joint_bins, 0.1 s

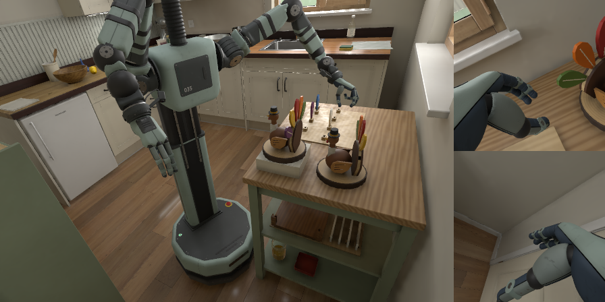R joints 156 -14 -41 128 -42 -1 -11, 452 -295 355, 0 0 -100, 100 0 0, 81, tips 13 -10 103, 18 89 104, 3 90 105, -11 90 102. L joints 143 50 -46 94 -44 -1 -16, 441 534 215, 27 -38 -88, -88 -46 -7, 32, tips 13 -17 104, 20 -61 105, 5 -62 105, -8 -34 55. Torso joints 812. Base. Camera 977 -443 699, -71 45 -55, 60 79 -11

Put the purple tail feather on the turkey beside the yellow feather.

128 128 128 128 128 128 128 255 128 128 128 128 128 128 128 128 128 128 128 128 130 131 115 130 120 128 118 101 128 128 128 128 128 128 128 128 128 128 128 128 128 128 128 128
